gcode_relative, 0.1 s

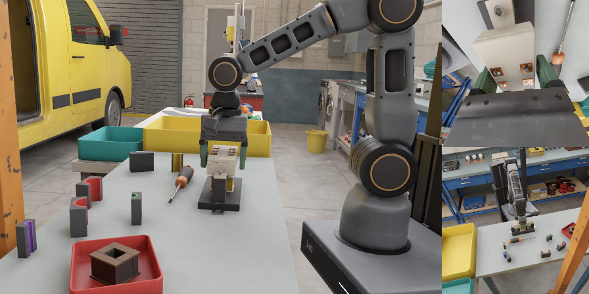R 382 -84 78, 0 1 -100, 97 -25 0, 72. Base. Camera 535 723 298, -17 -96 -22, -98 17 4

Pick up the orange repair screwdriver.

G91 G1 X0.0 Y0.0 Z3.4
